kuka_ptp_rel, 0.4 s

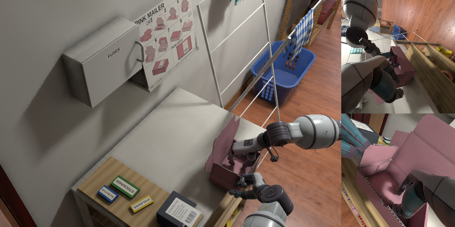R joints 26 37 -41 118 18 -66 29, 549 -97 804, 3 0 -100, 93 38 3, 17, tips 21 33 153, 23 85 155, 9 54 93. L joints 54 53 -86 135 -4 -56 1, 484 75 885, 73 20 -66, -18 98 11, 8, tips 21 -38 153, 23 -78 155, 8 -54 93. Torso joints 543. Base. Camera 249 826 2094, 41 -55 -73, -80 -60 0

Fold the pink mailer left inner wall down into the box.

R: PTP_REL {A1 0.01, A2 0.02, A3 0.02, A4 -0.04, A5 0.06, A6 0.05, A7 -0.02}
R: GRIP(23.2)
R: SET_thumb({thumb_x 0.2, thumb_y -1.9, thumb_z 0.5})
L: PTP_REL {A1 1.72, A2 -1.53, A3 0.06, A4 -0.35, A5 3.43, A6 -0.28, A7 -1.53}
L: GRIP(8.8)
